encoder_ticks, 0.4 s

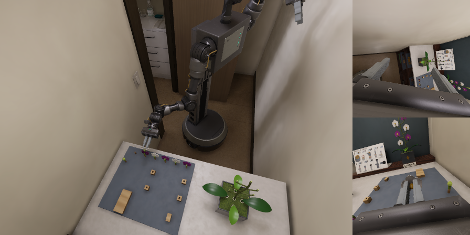R joints 3 13 114 90 -55 -21 4, 128 -831 154, 50 -86 -13, -86 -50 1, 11. L joints 166 2 -112 87 -48 40 -152, 459 -58 731, 56 -31 -77, 8 -90 43, 110. Torso joints 866. Base. Camera 656 -997 1096, -46 39 -80, 70 71 -6
2087,2200,3341,3077,1418,1808,2095,11,3934,2072,774,3034,1498,2508,314,110,866,0,0,2048

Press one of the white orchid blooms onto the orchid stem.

2214,2134,3258,3197,1470,1729,2049,0,3933,2072,774,3035,1498,2507,314,110,867,0,0,2048
